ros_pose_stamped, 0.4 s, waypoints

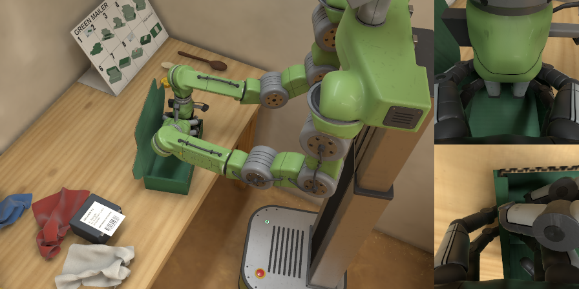R 520 -130 846, 0 0 -100, -1 100 0, 3, tips 18 -11 143, 18 8 142, -18 8 142, -18 -11 143. L 520 -110 901, 2 -82 -57, -100 -2 -1, 74, tips 18 45 147, 18 -45 147, -18 -45 146, -18 45 147. Base. Camera 232 900 2113, 10 -61 -79, -98 -19 2
right_pose: {position: {x: 0.5195, y: -0.1304, z: 0.8456}, orientation: {x: -0.007, y: 1.000, z: 0.000, w: 0.000}}
right_gripper: {position: 0.0027}
right_thumb: {thumb_x: 0.0183, thumb_y: -0.0110, thumb_z: 0.1431}
right_index: {index_x: 0.0184, index_y: 0.0077, index_z: 0.1424}
right_middle: {middle_x: -0.0184, middle_y: 0.0079, middle_z: 0.1423}
right_ring: {ring_x: -0.0184, ring_y: -0.0106, ring_z: 0.1434}
left_pose: {position: {x: 0.5196, y: -0.1102, z: 0.9012}, orientation: {x: 0.630, y: -0.621, z: 0.334, w: 0.325}}
left_gripper: {position: 0.0737}
left_thumb: {thumb_x: 0.0183, thumb_y: 0.0447, thumb_z: 0.1471}
left_index: {index_x: 0.0184, index_y: -0.0450, index_z: 0.1467}
left_middle: {middle_x: -0.0184, middle_y: -0.0450, middle_z: 0.1465}
left_ring: {ring_x: -0.0184, ring_y: 0.0448, ring_z: 0.1471}
base: {forward: 0.0000, left: 0.0000, turn_left: 0.000}

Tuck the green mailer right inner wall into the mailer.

right_pose: {position: {x: 0.5191, y: -0.1301, z: 0.8439}, orientation: {x: -0.007, y: 1.000, z: 0.000, w: 0.000}}
right_gripper: {position: 0.0000}
right_thumb: {thumb_x: 0.0183, thumb_y: 0.0019, thumb_z: 0.1371}
right_index: {index_x: 0.0184, index_y: -0.0113, index_z: 0.1334}
right_middle: {middle_x: -0.0184, middle_y: -0.0100, middle_z: 0.1333}
right_ring: {ring_x: -0.0184, ring_y: 0.0133, ring_z: 0.1304}
left_pose: {position: {x: 0.5190, y: -0.1098, z: 0.8908}, orientation: {x: 0.630, y: -0.621, z: 0.335, w: 0.325}}
left_gripper: {position: 0.0739}
left_thumb: {thumb_x: 0.0183, thumb_y: 0.0448, thumb_z: 0.1471}
left_index: {index_x: 0.0184, index_y: -0.0451, index_z: 0.1466}
left_middle: {middle_x: -0.0184, middle_y: -0.0453, middle_z: 0.1465}
left_ring: {ring_x: -0.0184, ring_y: 0.0450, ring_z: 0.1471}
